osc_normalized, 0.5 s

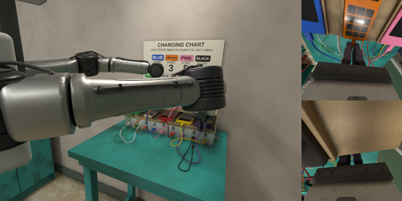R 690 -276 92, 5 1 -100, 28 -96 0, 11. L 640 -41 162, 4 1 -100, 27 -96 0, 8. Base. Camera 15 -554 383, 73 64 -24, 66 -75 3

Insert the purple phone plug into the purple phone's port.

[-0.028, -0.012, -0.006, 0.000, 0.000, 0.000, 0.88, -0.044, -0.014, -0.010, 0.000, 0.000, 0.000, 1.00, -0.002, -0.001, 0.000]
